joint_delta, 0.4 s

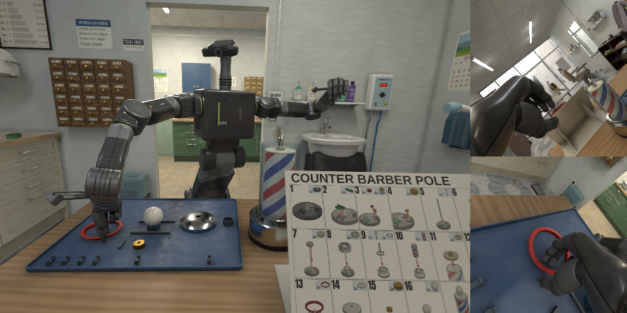R joints 83 48 -125 39 -72 98 -18, 393 -565 20, -3 0 -100, -100 -9 3, 22, tips 15 29 124, 24 65 125, 7 65 125, -10 41 65, -22 39 59. L joints 47 84 -23 113 134 -39 -41, 442 268 427, 48 -51 -71, -39 60 -69, 16, tips 15 -31 124, 21 -62 125, 4 -62 126, -12 -62 122, -28 -65 109. Torso joints 314. Base. Camera 1103 -502 397, -87 45 -22, 45 89 2

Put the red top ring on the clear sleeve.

R497498500496501500498478t500507500i500492500m500491500r500500500l500500500 L501499500500499500501500i500499500m500500500r500500500l500500500 B500500500
